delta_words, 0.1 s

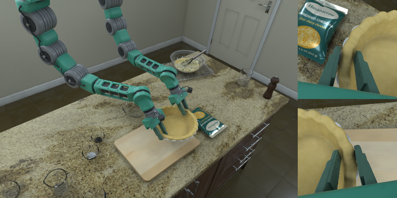R 106 870 730, 48 80 -36, -60 0 -80, 30. L 242 870 909, 47 80 -36, -60 -1 -80, 29. Base. Camera 994, 2 65 76, 100 -3 0

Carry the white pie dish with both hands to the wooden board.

R right 4 up 6 away 1 tipnear 1 close 30 L right 1 up 6 near 3 tipright 1 close 29 B478468491
